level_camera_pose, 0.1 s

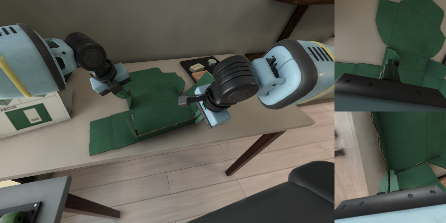R 106 347 279, -13 95 30, -35 -32 88, 2. L -163 330 387, 16 93 34, 87 -29 39, 0. Base. Head -17 48. Camera 394, 0 74 67, 100 0 0
R526587320487595530465468588002 L459583347516593534587471539000 B500500500 E500500

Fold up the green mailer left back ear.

R526587320488595529464468588000 L465586349505596529590483540000 E500499
